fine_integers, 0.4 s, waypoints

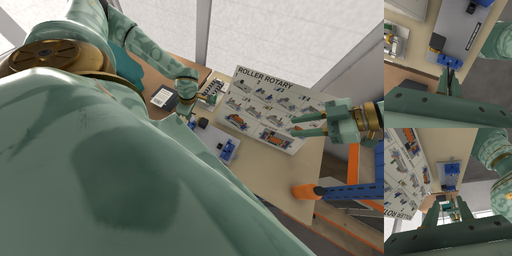R 446 -2 288, -33 57 -75, -87 -50 0, 41. L 270 318 140, 1 -2 -100, -89 -46 0, 4. Base. Head 50 62. Camera 66 50 663, 30 36 -88, 77 -64 0
44641,-210,28837,-22944,13347,8626,4051,27019,31848,14015,26768,-16245,198,449,0,0,0,8762,10816

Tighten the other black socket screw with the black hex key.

44678,-246,28818,-22945,13346,8632,4051,26792,32541,10783,27253,-15420,199,0,12,-18,-5,8756,10809
